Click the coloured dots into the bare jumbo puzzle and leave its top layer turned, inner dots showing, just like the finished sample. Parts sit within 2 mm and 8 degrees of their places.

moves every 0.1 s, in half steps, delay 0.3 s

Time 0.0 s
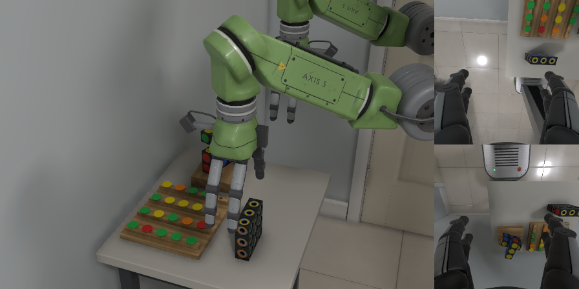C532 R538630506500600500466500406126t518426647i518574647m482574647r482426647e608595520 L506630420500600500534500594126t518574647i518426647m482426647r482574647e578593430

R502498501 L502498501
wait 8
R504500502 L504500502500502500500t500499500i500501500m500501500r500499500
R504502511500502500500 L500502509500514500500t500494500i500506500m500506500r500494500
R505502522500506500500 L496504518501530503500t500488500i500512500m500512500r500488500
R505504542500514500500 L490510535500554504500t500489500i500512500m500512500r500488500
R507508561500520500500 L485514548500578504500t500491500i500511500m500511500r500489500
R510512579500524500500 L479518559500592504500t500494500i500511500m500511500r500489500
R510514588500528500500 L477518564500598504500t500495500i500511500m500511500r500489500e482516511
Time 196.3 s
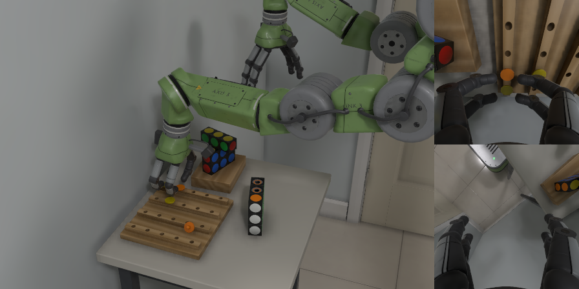C532 R533640559500600500413500451126t518426647i518574647m482574647r482426647e597601523 L470678496487599505462500407030t518523631i518477631m482477630r482523630e541604449

hold
L502500496
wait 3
L503502499t500494500i500505500m500505500r500495500
L502506501t500490500m500510500r500490500
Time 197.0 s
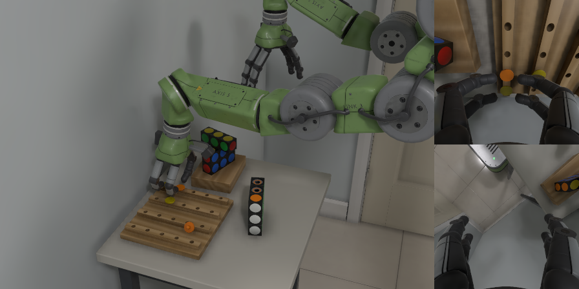C532 R533640559500600500413500451126t518426647i518574647m482574647r482426647e597601523 L470678495487599505462500407030t518523631i518477631m482477630r482523630e541604449

Lt500496500i500505500m500505500r500495500
L501502498t500498500i500505500m500505500r500495500
Lt500504500i500505500m500503500r500497500
Lt500501500i500502499m500503499r500497499
Lt500499498i500504497m500504497r500496497
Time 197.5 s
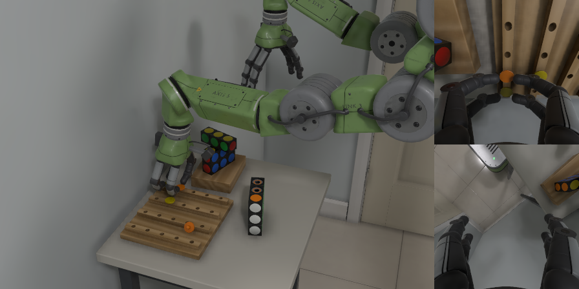C532 R533640559500600500413500451126t518426647i518574647m482574647r482426647e597601523 L470679496487599505462500407019t518517631i518482631m482484631r482516630e541604449

L501500498r500497498
Lt500496499i500506498m500505499r500496499
hold
Lt500496499i500507498m500504499r500496499
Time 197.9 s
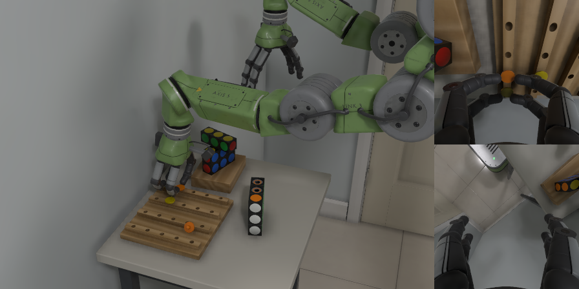C532 R533640559500600500413500451126t518426647i518574647m482574647r482426647e597601523 L470679496487599505462500407018t518519630i518484630m482487630r482513629e541605449

Lm500502499
hold
hold
L501496498
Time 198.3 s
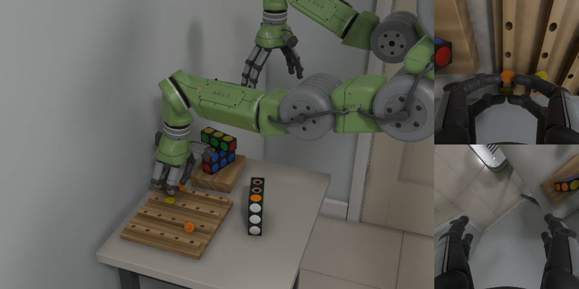C532 R533640559500600500413500451126t518426647i518574647m482574647r482426647e597601523 L470679496487599505462500407017t518518630i518484630m482491628r482509628e541604449

L501490498
L501474498
L503456497t500494498i500508497m500502500r500498500
L510436492t500495499i500506498m500500501r500500501
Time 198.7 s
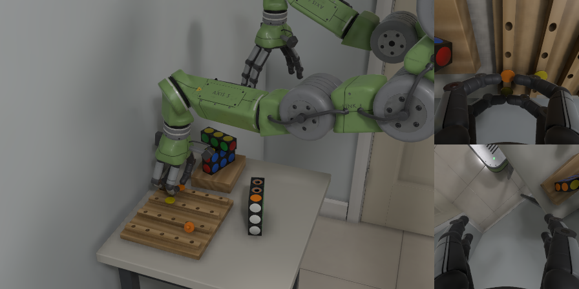C532 R533640559500600500413500451126t518426647i518574647m482574647r482426647e597601523 L470679496487599505462500407017t518517630i518485630m482492628r482507628e541604449

L521422488t500496499
L538418480r500501501
L554418470i500505498m500499501
L566422462
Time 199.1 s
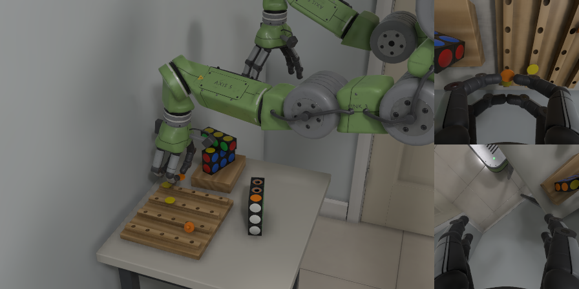C532 R533640559500600500413500451126t518426647i518574647m482574647r482426647e597601523 L471669495487599506462500407016t518517631i518485631m482492628r482507628e543603448

L572430458t500497498r500501500e553496465
L577448458t500498499i500504499m500498501r500502501e554500463
L577468458
L575486457i500503499r500502501
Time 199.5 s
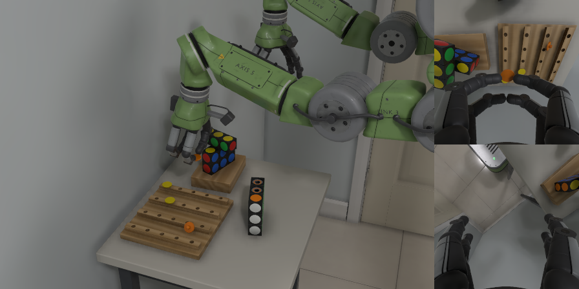C532 R533640559500600500413500451126t518426647i518574647m482574647r482426647e597601523 L482652489486599506462500407016t518517631i518485631m482492629r482508629e552601442

L575502457e557514458
L574518459m500499500
L570532462
L557540467
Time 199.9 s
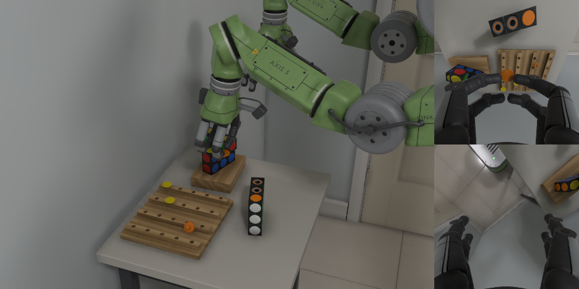C532 R533640559500600500413500451126t518426647i518574647m482574647r482426647e597600523 L498646481486599506462500407016t518517631i518485632m482490630r482510630e565602433

L542544475i500503498
L524540487i500504498m500501500
L511532494r500499500
L503520497t500497498
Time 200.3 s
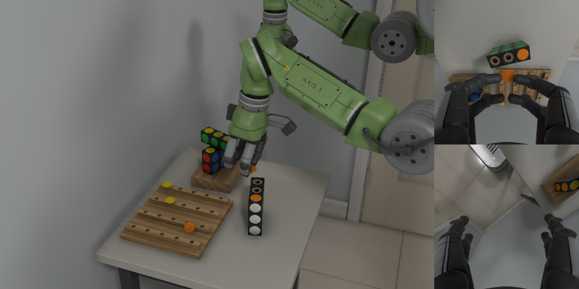C532 R533640559500600500413500451126t518426647i518574647m482574647r482426647e597601523 L511653474486599506462500407016t518517631i518485632m482489630r482510630e578605424

L503512499
hold
hold
hold
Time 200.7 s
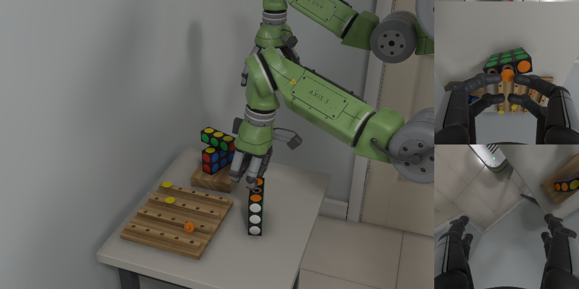C532 R532640559500600500413500451126t518426647i518574647m482574647r482426647e597601524 L513659473487599506462500407016t518517631i518485632m482490630r482510630e581608421

L501502498t500498499
L499508497
L499514497
L501518498
L502514501r500501500
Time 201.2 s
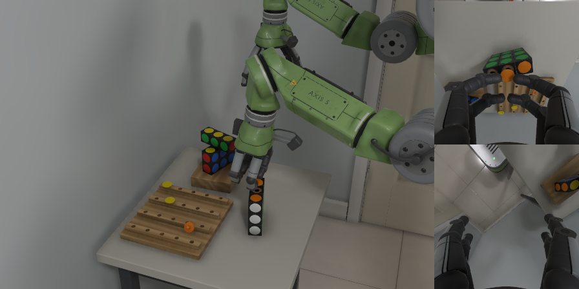C532 R533640559500600500413500451126t518426647i518574647m482574647r482426647e597601523 L513660473487599506462500407016t518517631i518485632m482490630r482509630e581608421

L502508501
L501504498
hold
Lr500499500
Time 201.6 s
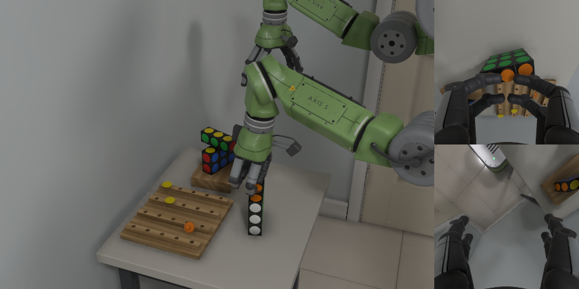C532 R533640559500600500413500451126t518426647i518574647m482574647r482426647e597601523 L513663473487599505462500407016t518517631i518485632m482490630r482509630e581609421

hold
Li500503498
L503500499t500499500i500501500r500501500
L503502499t500501500i500499500m500499500
Lt500502500i500498500m500498500r500502500
Lt500503500i500497500m500497500r500503500
Lt500504500i500496500m500497500r500504500
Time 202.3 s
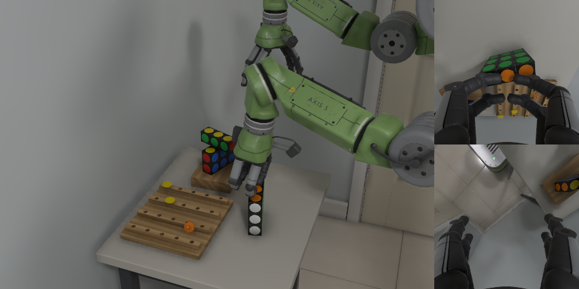C532 R533640559500600500413500451126t518426647i518574647m482574647r482426647e597601523 L513663473487599506462500407016t518517631i518485631m482490630r482509630e581609421

Lt500507501i500493500m500492500r500508500
L501498498t500509501i500491500m500490500r500510500
L500496500t500508502i500491500
L502492505503500499500t500505501i500496500m500495501r500505501
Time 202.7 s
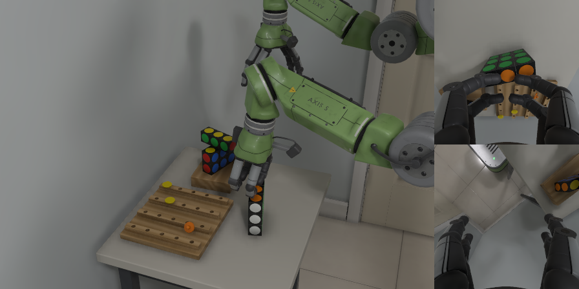C532 R533640559500600500413500451126t518426647i518574647m482574647r482426647e597601523 L513664473487599505462500407020t518519631i518483631m482488630r482512630e581610421

L504490511503500497500i500501500m500497501
L506492516506500496500t500498499
L506498520508500497500t500495499m500499500r500501500
L505510513
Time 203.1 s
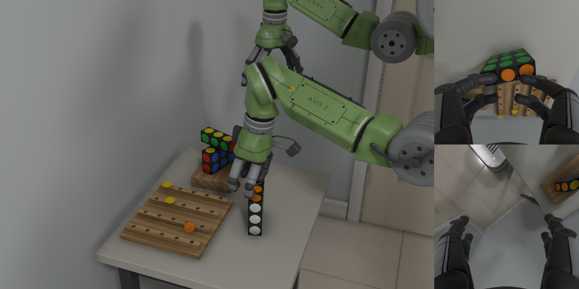C532 R533640559500600500413500451126t518426647i518574647m482574647r482426647e597601523 L513663473487599506462501407038t518528632i518474631m482479630r482522630e581609422

L503518503
L503522499
L503524499t500499501
L504522500
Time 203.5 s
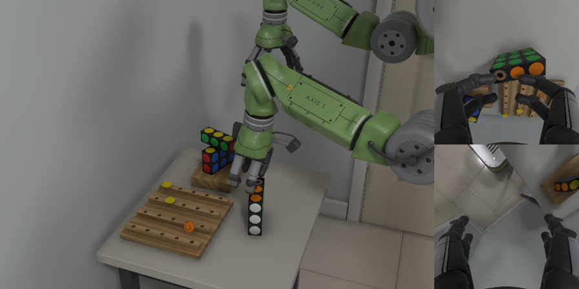C532 R533640559500600500413500451126t518426647i518574647m482574647r482426647e597601523 L514663477489599510462505407032t518524631i518477631m482477631r482523631e580609422

hold
Lt500500504i500500501
L504520502t500500505
Lt500501505
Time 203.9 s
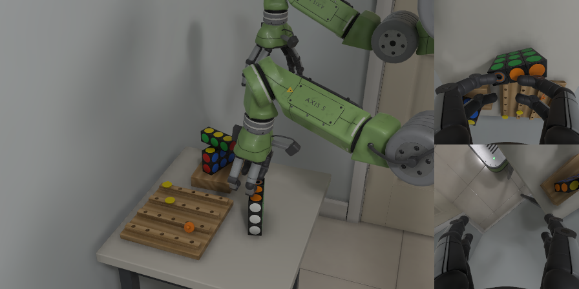C532 R533640559500600500413500451126t518426647i518574647m482574647r482426647e597601524 L513664476489599509462504408029t518522627i518477630m482477631r482523631e580610423

Lt500501506
L504518500
L504508500t500501507i500499502
L504498500
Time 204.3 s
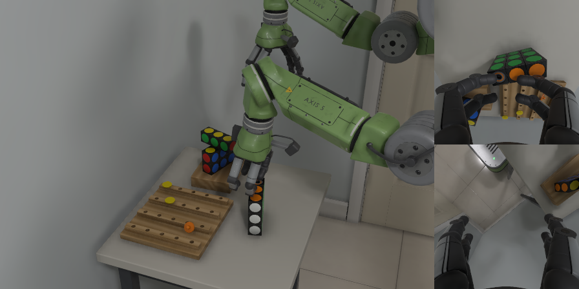C532 R533640559500600500413500451126t518426647i518574647m482574647r482426647e597601524 L513664477489599509462504408029t518522628i518477630m482477631r482523631e579610423

L502490501504496500500t501502506
L496486498506488496500i500501499
L484486492510470492500t500502502
L472488485516450485500t500500499
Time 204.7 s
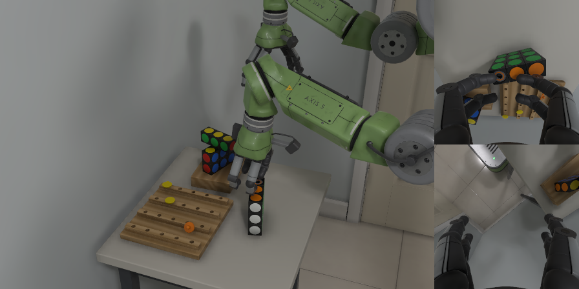C532 R533640559500600500413500451126t518426647i518574647m482574647r482426647e597601524 L514663477490599509462504408030t518522632i518476632m482477631r482523631e579609423

L459492479521434479500t499499496
L449492477521424472500
L445492477520420467500
L443492476517420464500t500500499
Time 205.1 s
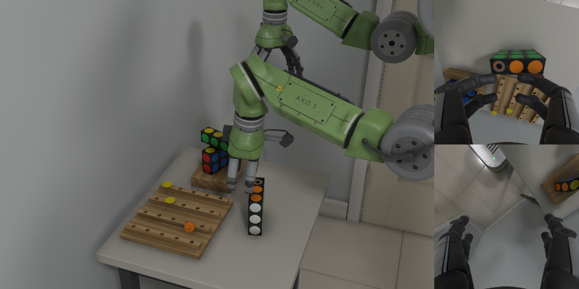C532 R533640559500600500413500451126t518426647i518574647m482574647r482426647e597601524 L509661475494599515488515402031t519524634i518477631m482477631r482523631e578608423

L441496475514420460500
L437502473510422459500
L440520472508426458500
L442536473506432459500
